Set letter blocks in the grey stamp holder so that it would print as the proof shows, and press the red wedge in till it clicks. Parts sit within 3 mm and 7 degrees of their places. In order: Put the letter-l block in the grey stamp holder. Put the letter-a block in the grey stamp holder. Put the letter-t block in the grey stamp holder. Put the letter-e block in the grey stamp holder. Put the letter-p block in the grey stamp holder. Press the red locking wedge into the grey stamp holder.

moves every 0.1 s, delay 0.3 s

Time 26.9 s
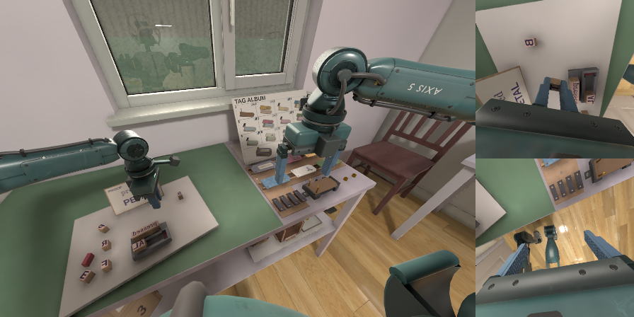C536 R535562320499600501597501522110e607520299 L435603328500600501534501406019e383536274

L503505472499491500500
L502506482499495500500
L501506490
L501504495
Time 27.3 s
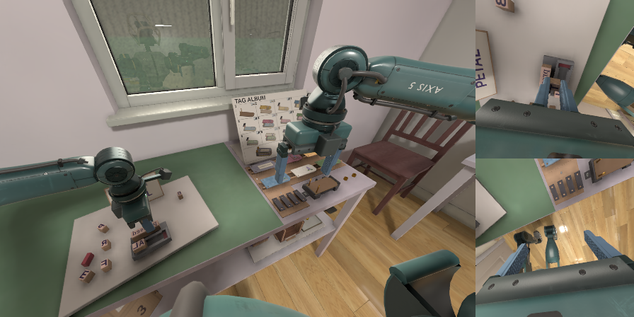C536 R535562321499600501597501523110e607520299 L437604313499600500554500416019e377537267

hold
hold
hold
hold
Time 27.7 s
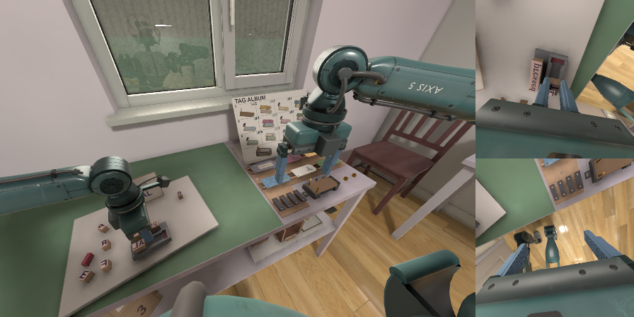C536 R535562320499600501597501523110e607520299 L437606310499600500556500417019e377538266

L499504500
L497508501500501499500
L497510501
L499510500
L501510500
L500509500
